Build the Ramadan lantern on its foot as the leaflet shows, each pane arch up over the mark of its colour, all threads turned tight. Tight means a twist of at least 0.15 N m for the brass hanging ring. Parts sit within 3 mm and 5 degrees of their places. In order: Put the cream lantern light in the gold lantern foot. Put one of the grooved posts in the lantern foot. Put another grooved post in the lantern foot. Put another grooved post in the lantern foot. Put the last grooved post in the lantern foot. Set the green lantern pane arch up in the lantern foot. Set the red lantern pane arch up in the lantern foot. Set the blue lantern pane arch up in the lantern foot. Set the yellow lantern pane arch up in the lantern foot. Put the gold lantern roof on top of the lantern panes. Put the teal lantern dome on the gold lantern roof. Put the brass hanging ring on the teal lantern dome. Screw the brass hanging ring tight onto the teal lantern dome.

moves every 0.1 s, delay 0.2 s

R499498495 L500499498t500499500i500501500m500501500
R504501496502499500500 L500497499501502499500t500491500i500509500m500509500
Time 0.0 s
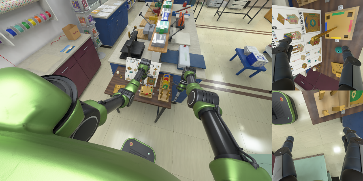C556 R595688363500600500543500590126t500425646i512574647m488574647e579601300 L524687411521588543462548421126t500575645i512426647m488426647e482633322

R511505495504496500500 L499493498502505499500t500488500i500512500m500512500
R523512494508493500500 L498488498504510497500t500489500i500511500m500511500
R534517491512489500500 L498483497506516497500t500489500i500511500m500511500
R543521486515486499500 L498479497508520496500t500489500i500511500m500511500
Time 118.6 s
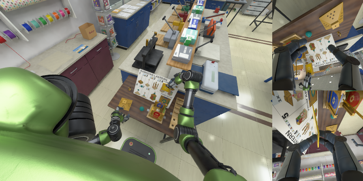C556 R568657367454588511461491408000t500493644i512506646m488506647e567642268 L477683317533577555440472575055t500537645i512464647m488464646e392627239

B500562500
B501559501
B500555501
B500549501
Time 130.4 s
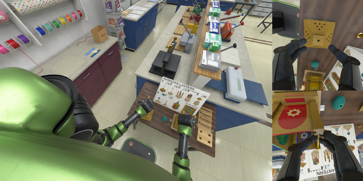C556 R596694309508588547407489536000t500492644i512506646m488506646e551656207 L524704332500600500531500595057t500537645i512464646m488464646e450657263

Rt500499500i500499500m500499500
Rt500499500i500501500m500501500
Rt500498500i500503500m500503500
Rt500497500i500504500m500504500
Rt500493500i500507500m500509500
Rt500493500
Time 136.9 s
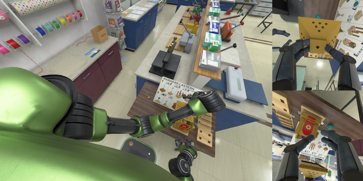C556 R580683268522577559404528499017t500482646i512516647m488517647e571628153 L589644310500600500540500592034t500526644i512475646m488475646e512637279

L554503480500502499500
L538514485
L522518491
L508515496
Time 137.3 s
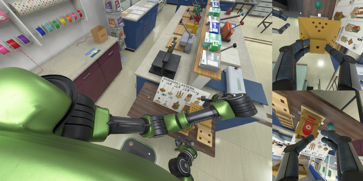C556 R580683268522577559404528499017t500482646i512516647m488517647e571628153 L609640303500600500542500591034t500526644i512475646m488475646e526624276

L502508499t500475491
hold
hold
hold
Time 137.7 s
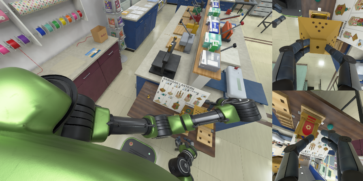C556 R580683268522577559404528499017t500482646i512516647m488517647e571628153 L615645301500600500543500590034t500526644i512475646m488475646e528622275

hold
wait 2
L497498500
hold
hold
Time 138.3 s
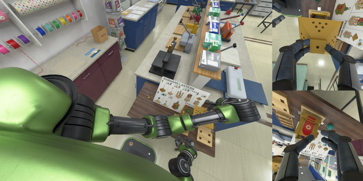C556 R580683268522577559404528499017t500482646i512516647m488517647e571628153 L615646301500600500543500590034t500526644i512475646m488475646e528622275

hold
L493499502
L487500505500501501500
L481501508499501501500
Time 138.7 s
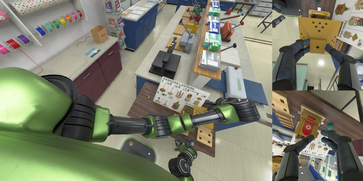C556 R580683268522577559404528499017t500482646i512516647m488517647e571628153 L615645301500600500543500590034t500526644i512475646m488475646e527622275

L478502510499501502500
L479502509
L482501508499500502500
L488500505
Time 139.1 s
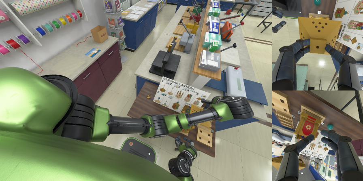C556 R580683268522577559404528499017t500482646i512516647m488517647e571628153 L610646303499600499544501590034t500526644i512475646m488475646e525625277

L493499502
hold
hold
hold
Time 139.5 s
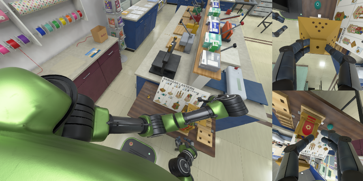C556 R580683268522577559404528499017t500482646i512516647m488517647e571628153 L607647305498600498544502590034t500526644i512475646m488475646e523627278

L498500499
L498502500
L499504500500501499500
L499505500
L499505499
L499505499
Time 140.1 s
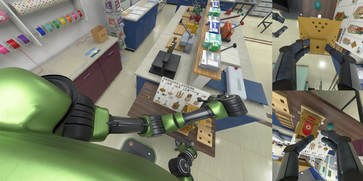C556 R580683268522577559404528499017t500482646i512516647m488517647e571628153 L606648305498600498544502590034t500526644i512475646m488475646e522627278

L498506499
L498506499
L498505499
L498505499
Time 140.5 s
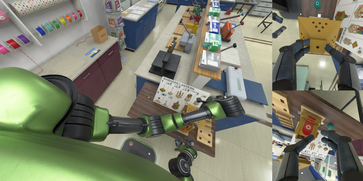C556 R580683268522577559404528499017t500482646i512516647m488517647e571628153 L607650305498600498545502589034t500526644i512475646m488475646e521628278

hold
L499502500
L499500500
hold
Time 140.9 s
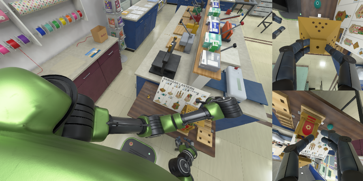C556 R580683268522577559404528499017t500482646i512516647m488517647e571628153 L606652305498600498545502589034t500526644i512475646m488475646e521629277

hold
L498509499
L498521499500499500500
L498537499
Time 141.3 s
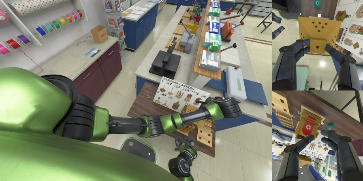C556 R580683268522577559404528499017t500482646i512516647m488517647e571628153 L607653305499600498545502589034t500526644i512475646m488475646e520629277

L499546499
L499548500
L499544500
L499534500
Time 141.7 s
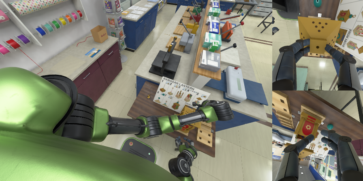C556 R580683268522577559404528499017t500482646i512516647m488517647e571628153 L607664305498600498544502590034t500526644i512475646m488475646e518631277

L499524499
L498513499
hold
hold
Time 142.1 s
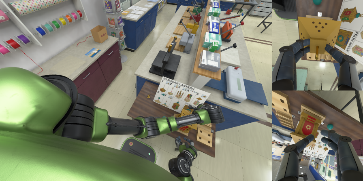C556 R580683268522577559404528499017t500482646i512516647m488517647e571628153 L607676305498600498544503590034t500526644i512475646m488475646e516634277

hold
L499499500t500481494i500518494m500517494
Lt500494499i500506499m500506499
Lt500501500i500499500m500499500
Lt500502500i500498500m500498500
Lt500503500i500497500m500497500
Lt500503500i500496500m500496500
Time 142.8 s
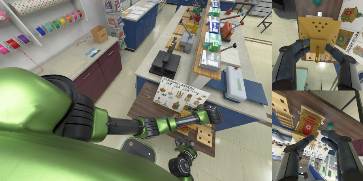C556 R580683268522577559404528499017t500482646i512516647m488517647e571628153 L607676305498600498544502590037t500528645i512474647m488474647e515634277

Lt500509500i500490500m500490500
hold
Lt500506501i500494500m500494500
hold
L498498499
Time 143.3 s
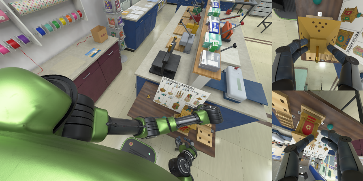C556 R580683268522577559404528499017t500482646i512516647m488517647e571628153 L607676305498600498544502590053t500536645i512465647m488465647e516634277

L498490499
L496482500
L484479504
L469484510
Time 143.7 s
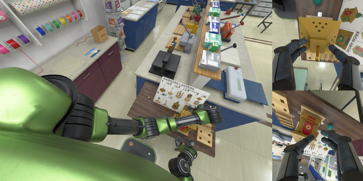C556 R580683268522577559404528499017t500482646i512516647m488517647e571628153 L606675305498600498544502590057t500538646i512464647m488463647e515634277

L455501515
L448518517
L448534517500500500500
L450542516
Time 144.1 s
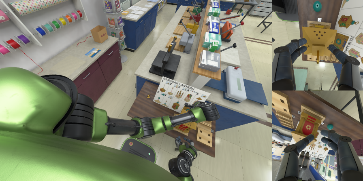C556 R580683268522577559404528499017t500482646i512516647m488517647e571628153 L595673309499600498544502590057t500538646i512463647m488463647e507641278

L455548515501500499500
L458552513
L463555511
L467557510
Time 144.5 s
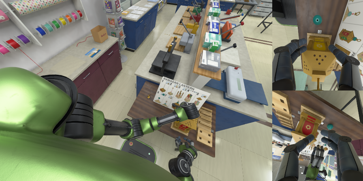C556 R580683268522577559404528499017t500482646i512516647m488517647e571628153 L582685314499600499544502590057t500538646i512463647m488463647e495647277

L474557508
L480555506501501499500
L488545503
L493533501
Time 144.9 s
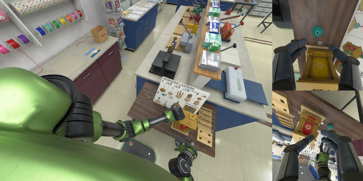C556 R580683268522577559404528499017t500482646i512516647m488517647e571628153 L573703317499600499544501590057t500538646i512463647m488463647e484652276

L497519500
hold
hold
L498500500
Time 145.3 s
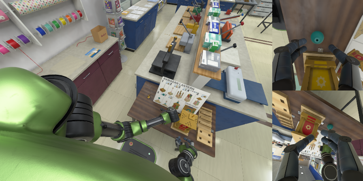C556 R580683268522577559404528499017t500482646i512516647m488517647e571628153 L570714318500600500545500589057t500538646i512463647m488463647e480653275

hold
hold
L498507499t500504500i500496500m500496500
L497516499
L497527498i500496500m500496500
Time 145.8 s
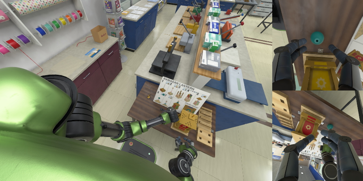C556 R580683268522577559404528499017t500482646i512516647m488517647e571628153 L570715318500600500545500589058t500538646i512463647m488463647e480653275

L498531499
L499530499
L499525500
L499516500
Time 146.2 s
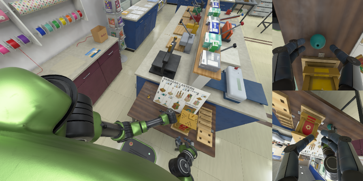C556 R580683268522577559404528499017t500482646i512516647m488517647e571627153 L570723317500600500545500589065t500542646i512459647m488459647e481653275

hold
hold
hold
hold
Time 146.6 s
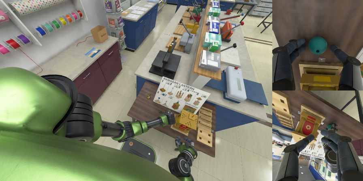C556 R580683268522577559404528499017t500482646i512516647m488517647e571628153 L570728317500600500545500589065t500542646i512459647m488459647e482653276

Lt500495500i500505500m500505500
hold
Lt500495500i500505500m500505500
Lt500495500i500505500m500505500
Lt500495500i500505500m500505500
Lt500495500i500505500m500505500
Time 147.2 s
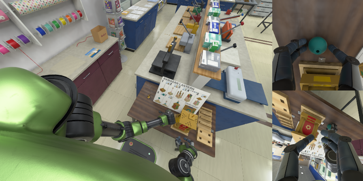C556 R580683268522577559404528499017t500482646i512516647m488517647e571627153 L570728317500600500545500589057t500537646i512463647m488463647e482653276

Lt500495500i500506500m500505500
Lt500494500i500506500m500505500
Lt500494500i500506500m500505500
Lt500500499i500500499m500506500
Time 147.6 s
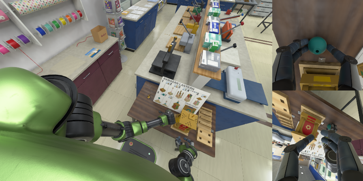C556 R580683268522577559404528499017t500482646i512516647m488517647e571628153 L570728317500600500545500589045t500531646i512470647m488469647e482653276

Lt500494498i500505498m500504499
Lt500486496i500511497m500509497
Lt500477493i500517496m500514496
Lt500477492i500518495m500516495
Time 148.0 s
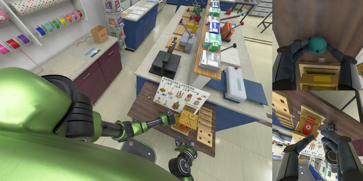C556 R580683268522577559404528499017t500482646i512516647m488517647e571628153 L570728317500600500545500589043t500531646i512470647m488472647e482653276

L499494500
L499484499t500479493i500519495
L499468499m500517495
L500451499
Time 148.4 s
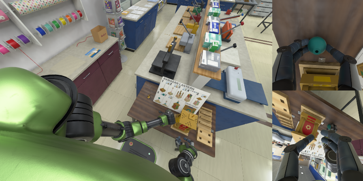C556 R580683268522577559404528499017t500482646i512516647m488517647e571627153 L570728317500600500545500589040t500528645i512471646m488472646e482653276

L503438498
L505430498
L509427496
L512426495
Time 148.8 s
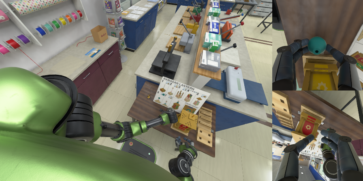C556 R580683268522577559404528499017t500482646i512516647m488517647e571628153 L570715317501600500545500589040t500528645i512471646m488472646e480653275

L517427494
L521428493
L526431491500499501500
L531433489
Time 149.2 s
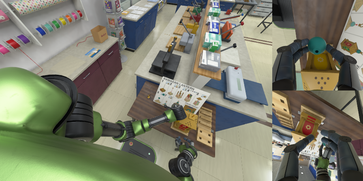C556 R580683268522577559404528499017t500482646i512516647m488517647e571627153 L574692316501600500545500589040t500528645i512471646m488472646e484652276

L537437487
L543441485
L548450483
L552461482
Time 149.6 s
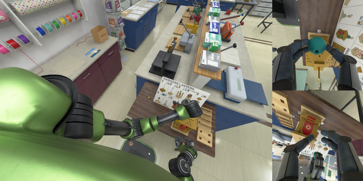C556 R580683268522577559404528499017t500482646i512516647m488517647e571628153 L584670313500600500544500590040t500528645i512471646m488472646e498646277

L548475483
L538490486
L524499491
L511503495
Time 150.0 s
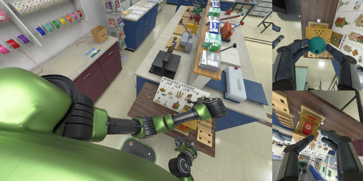C556 R580683268522577559404528499017t500482646i512516647m488517647e571628153 L602656307499600500544500590040t500528645i512471646m488472646e517633277

hold
L500500499
hold
hold
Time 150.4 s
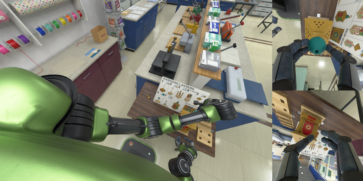C556 R580683268522577559404528499017t500482646i512516647m488517647e571628153 L606656305499600500544500590040t500528645i512471646m488472646e519631277

hold
hold
L498500500500500499500
L498502501499500498500
L499504502498500497500
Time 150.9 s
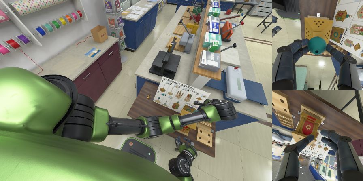C556 R580683268522577559404528499017t500482646i512516647m488517647e571628153 L607656305500600500544500590040t500528645i512471646m488472646e519631277

L499506502
L499506501499500498500
L499506500
L499506499
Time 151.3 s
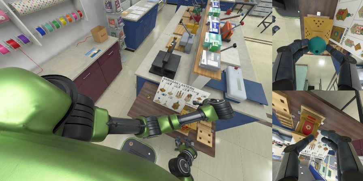C556 R580683268522577559404528499017t500482646i512516647m488517647e571628153 L607658306502600498544500590040t500528645i512471646m488472646e518632277

L499506499
L498505499
hold
hold
